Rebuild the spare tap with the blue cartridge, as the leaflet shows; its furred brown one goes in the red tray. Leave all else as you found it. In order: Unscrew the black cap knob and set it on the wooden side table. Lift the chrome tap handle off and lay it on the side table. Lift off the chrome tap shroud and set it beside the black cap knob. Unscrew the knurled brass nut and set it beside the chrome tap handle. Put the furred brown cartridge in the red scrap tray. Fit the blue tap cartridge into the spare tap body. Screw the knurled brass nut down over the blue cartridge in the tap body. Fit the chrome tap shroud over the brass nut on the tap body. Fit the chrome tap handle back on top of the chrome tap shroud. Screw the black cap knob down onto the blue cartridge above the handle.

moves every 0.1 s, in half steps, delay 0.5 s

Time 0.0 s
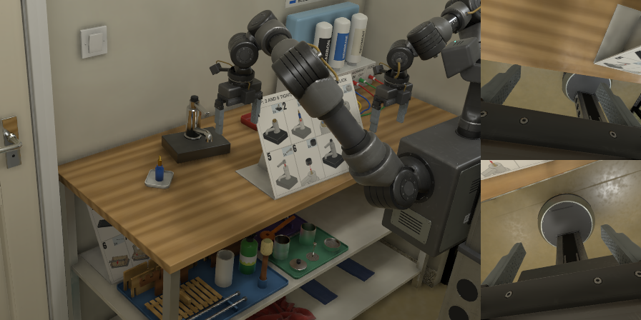C530 R621713684500600500577500563110e673634722 L512704648500600500577500563110e543638593

hold
R500498500 L500498500
R500490500e500492500 L500490500e500492500
R500482500e500482500 L500480500e500482500
R500472500e500472500 L500472500e499472498
R502466499e500464500 L502466499e499464498
R502456499e500458500 L502458499e500458500
R500450500e503454498 L500448500e504452502
R500448500e503454498 L500446500e505452504
R500450500e503454498 L501450502e504454502
R500456500e502456499 L501456502e501456502
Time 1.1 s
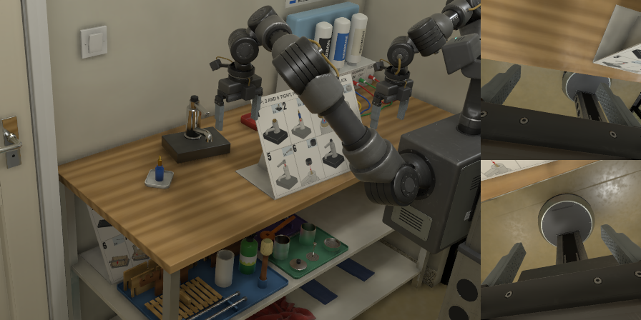C530 R621708684500600500577500563110e674629722 L512700648500600500577500563110e543633593

R500458500e500456500 L500458500e500456500
R500458500e500458500 L499458498e500456500
R502458499e498458501 L500458500e499458498
R502456499e500456500 L500456500e500456500
R501456502e500456500 L502456499e500456500
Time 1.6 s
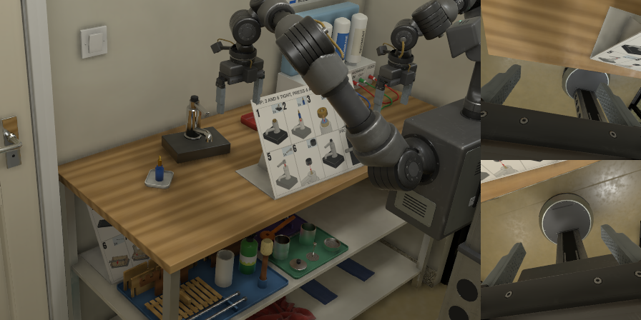C530 R621696684500600500577500563110e674617722 L512687648500600500577500563110e544621594

R501456502e500456500 L502456499e500456500
R500454500e500456500 L501454502e500456500
R500456500e500456500 L500456500e498456501
R500456500e500456500 L500456500e500456500
R500458500e498458501 L500458500e500458500
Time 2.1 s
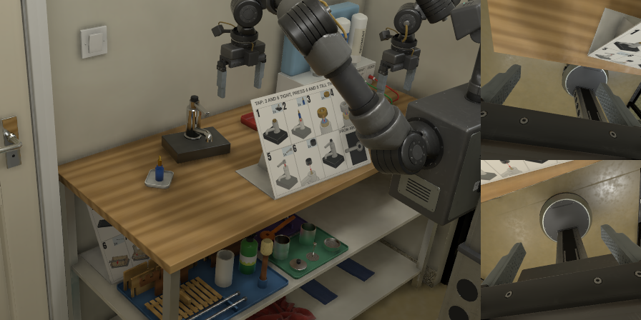C530 R621684684500600500577500563110e674606722 L512676648500600500577500563110e544609594

R500458500e498458501 L500458500e499458498
R500458500e500456500 L500458500e500458500
R502458499e502458499 L500456500e500458500
R502458499e500458500 L500458500e500458500
R502460499e498460501 L503460501e499458498
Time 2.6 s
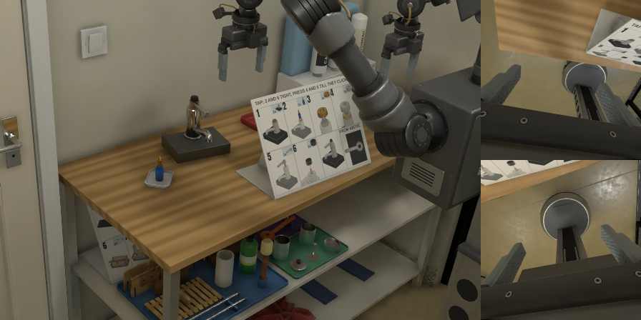C530 R621673684500600500577500563110e674594722 L512664648500600500577500563110e544598594

R500456500e500456500 L502456499e500456500
R500454500e500456500 L500454500e500456500
R500456500e500456500 L500456500e500456500
R500458500e500456500 L500458500e500456500
R500458500e500458500 L500458500e500458500
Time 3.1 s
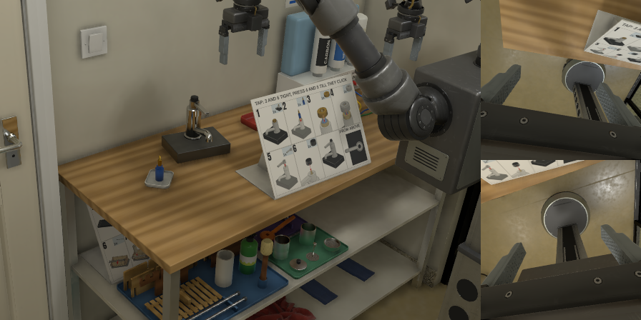C530 R622662684500600500577500563110e674583722 L512653648500600500577500563110e544587594

R500458500e500458500 L500458500e500458500
R500462500e498460504 L500462500e496460498
R501472502e494464506 L502470499e492464495
R500480500e496474505 L500480500e493476497
R500490500 L500490500
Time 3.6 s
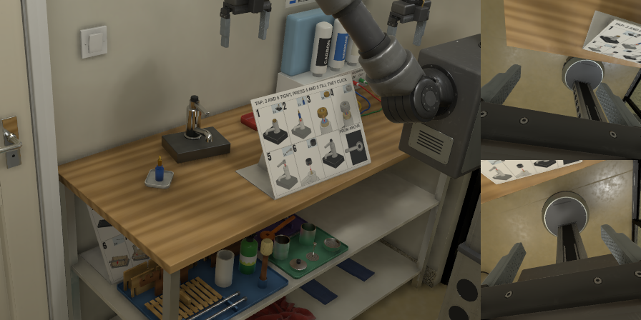C530 R621651684500600500577500563110e674572722 L512642648500600500577500563110e544576594

hold
hold
hold
hold
hold
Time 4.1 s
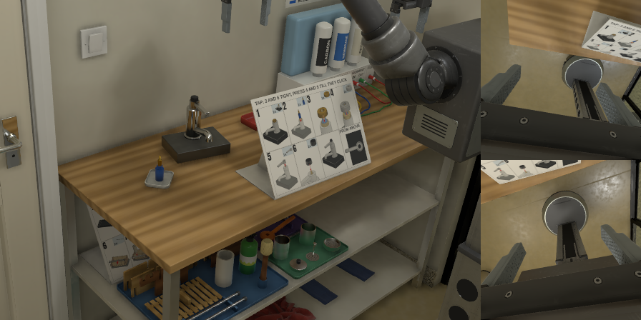C530 R621643684500600500577500563110e673564723 L512634648500600500577500563110e543568593

B500500503
B500500510
B500500520
B500500530
B500500540
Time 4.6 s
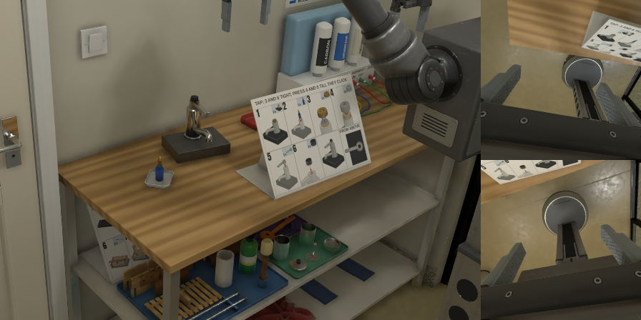C530 R622643684500600500577500563110e673564722 L512634648500600500577500563110e543568593

R498498496 L499500494 B500500549
B500500558
B500500564
R501500497 B500500571
B500500575
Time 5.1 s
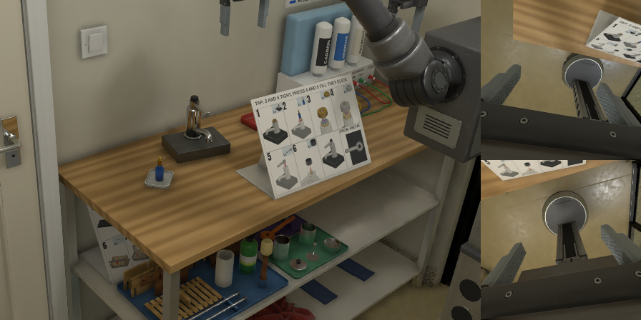C530 R617643680500600500572500569110e665564723 L510634636500600500572500569110e546568584

L501498498 B500500580
B500500582
B500500585
B500500584
B500500583
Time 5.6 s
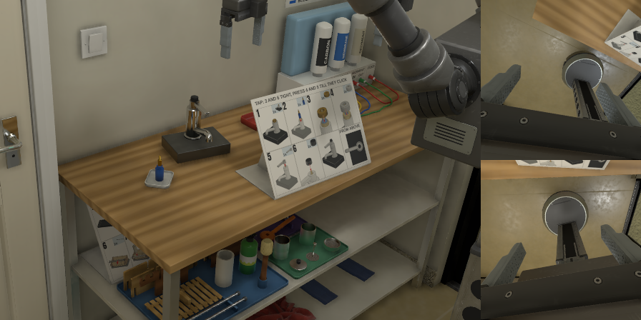C530 R604643666500600500554500584110e641564719 L511634597500600500554500584110e558568555

B500500581
B500500578
B500500573
B500500567
B500500560
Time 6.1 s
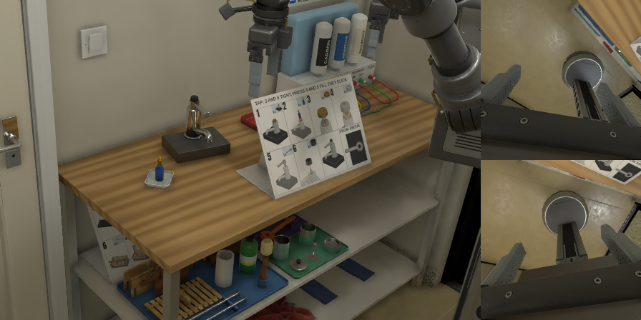C530 R593643645500600500526500597110e613564706 L525634551500600500526500597110e582568525

L499500504 B500500553
B500500543
B500500534
L498498504 B500500524
R498500504 B500500514
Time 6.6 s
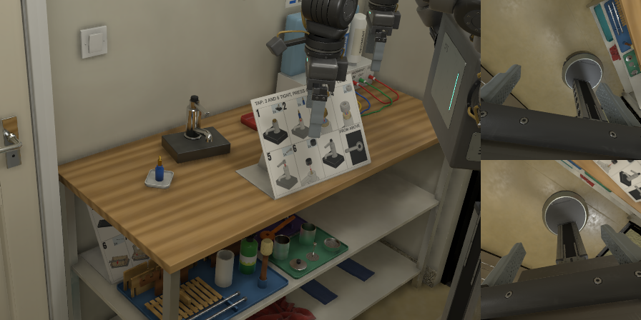C530 R589643625500600500501500600110e592564689 L547634517500600500501500600110e609568506

L497498505 B502500506
B512500501
B527500501
B542500503
B553500504
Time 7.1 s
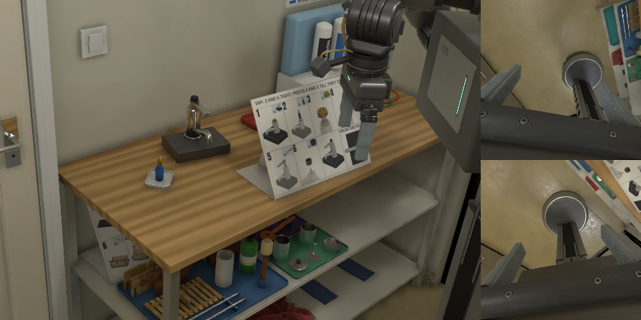C530 R589643616500600500489500599110e585564680 L559634504500600500489500599110e622568501

B558500504
B557500504
B550500504
B540500504
B525500503
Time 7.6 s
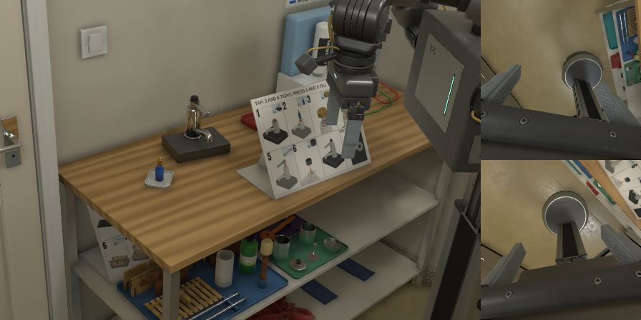C530 R570643613500600500488500599110e569564678 L542634502500600500488500599110e607568499

hold
hold
hold
L506498501
hold
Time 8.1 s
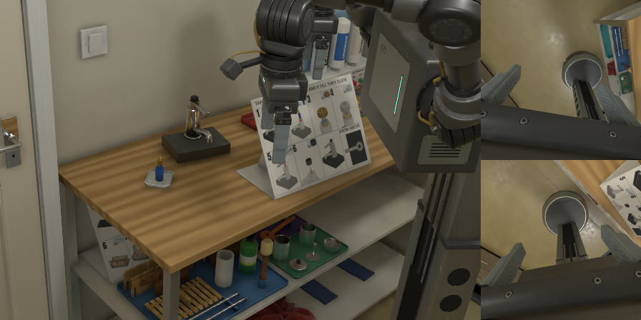C530 R549643610501600500487500599110e545564674 L522634498500600500487500599110e586568496

hold
hold
hold
hold
hold
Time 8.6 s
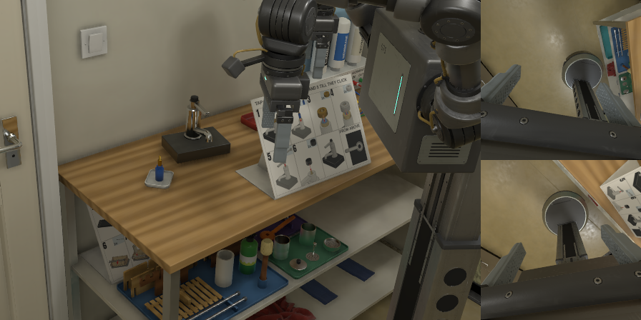C530 R551643610500600500487500599110e545564674 L523634498500600500487500599110e586568495

hold
E488502
E465507
E432514
E399520
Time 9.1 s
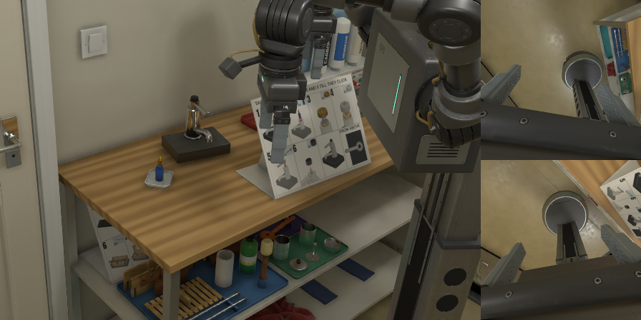C530 R550643610500600500487500599110e545564674 L523634498500600500487500599110e585568495

E371525
E352529
E345531
E351530
E367526
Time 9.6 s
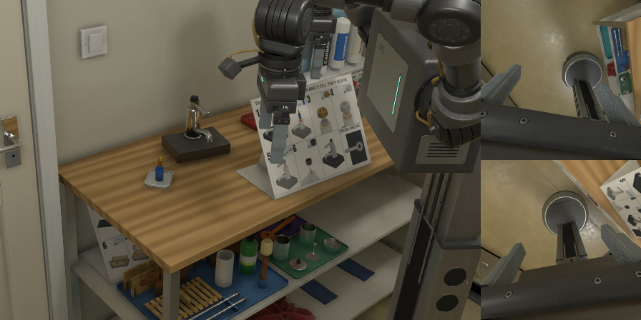C530 R550643610500600500487500599110e545564674 L523634498500600500487500599110e585568495

E395520
E430513
hold
hold
hold
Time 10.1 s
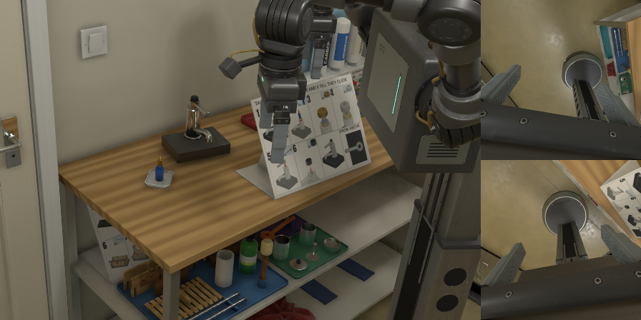C530 R550643610500600500487500599110e545564674 L523634498500600500487500599110e585568495

hold
hold
hold
R498502504500504500460
R490510521500530500460
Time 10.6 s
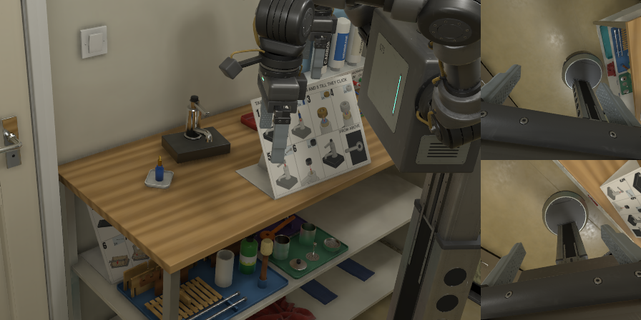C530 R550643610500600500487500599110e545564674 L523634498500600500487500599110e585568495

R476520542500560500460
R465530561500588500460
R459536573500604500460
R457538577500610500468e474532569
R459536575500610500500e481530570
R460536574500610500500e487528570
R460536574501612501500e501516568
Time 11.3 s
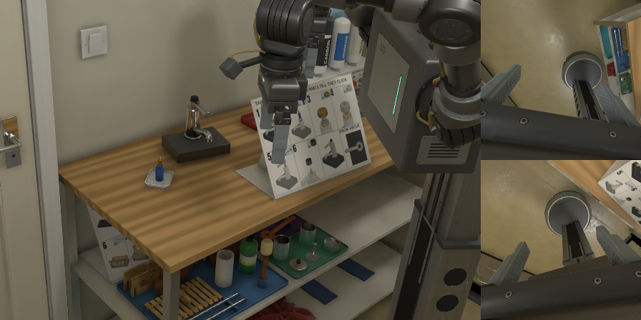C530 R547646615500600500516500599083e540568681 L523634497500600500487500599110e586568495

R459538575501612501500e504518565
R457538577500612500500e500528566
R456538575500612500500e497536566
R456538575500612500500e510522557
R457538574501612501500e513520557
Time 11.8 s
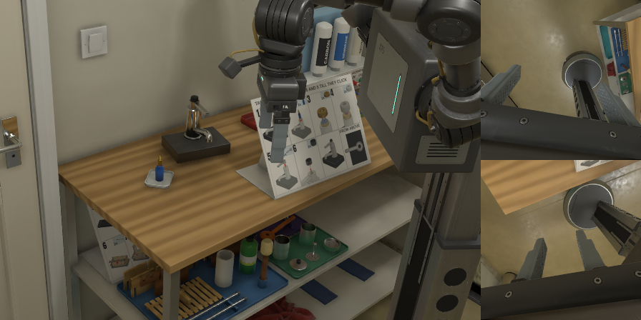C530 R536656635500600500591500541044e536575699 L523634498500600500487500599110e586568495

R460534574501610501500e509526555
R460538574501612501500e504538557
R457538574500612500500e504540554
R457538577500612500500
R459538575501610501500e507536545
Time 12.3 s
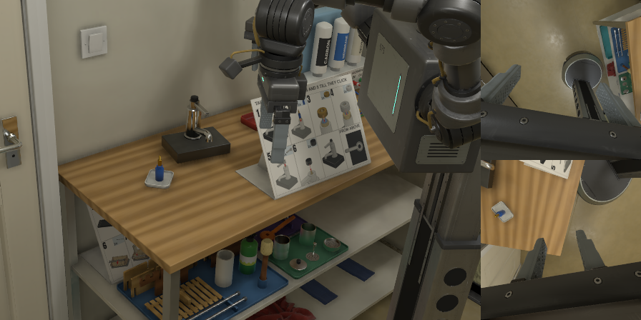C530 R525666654501600500583499445044e538582716 L523634498500600500487500599110e585568495

R459540575503610500500e513524537
R459538573501610501500e513522534
R459536573501610501500e509532536
R459536573501610501500e505538534
R457540574501612501500e505540531
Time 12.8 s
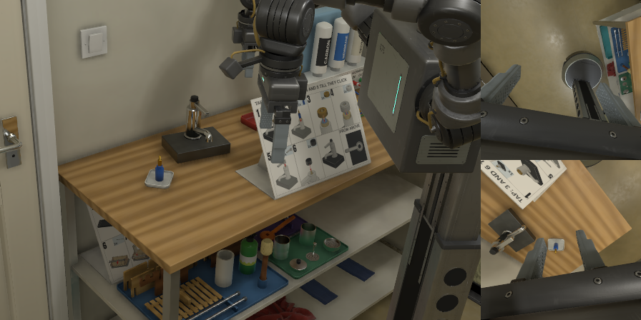C530 R514675674501600499498499400044e539592730 L523634498500600500487500599110e586568495

R457540574501610501500e504538527
R459540575500612500500e504538524
R459538573500610500500e501538521
R460540571501610501500e498536516
R459542573501612501500
